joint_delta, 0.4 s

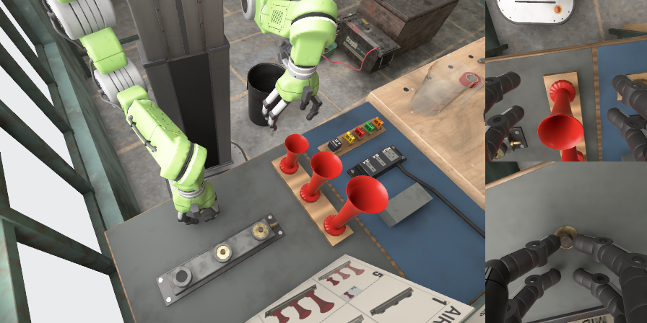R joints -16 -15 20 99 133 129 67, 394 -114 19, 4 0 -100, 14 99 0, 10, tips 18 -12 147, 18 14 147, -18 14 146, -18 -13 147. L joints -6 -60 67 110 108 161 24, 279 177 163, 0 0 -100, 0 100 0, 85, tips 18 50 147, 18 -50 147, -18 -50 147, -18 50 147. Torso joints 830. Base. Camera 658 -114 715, -46 20 -86, 36 93 3

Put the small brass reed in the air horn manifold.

R501501495499508489506490t500510495i500486493m500487494r500514494 L500500500499500500500500t500500500i500500499m500500499r500500499 B500500500
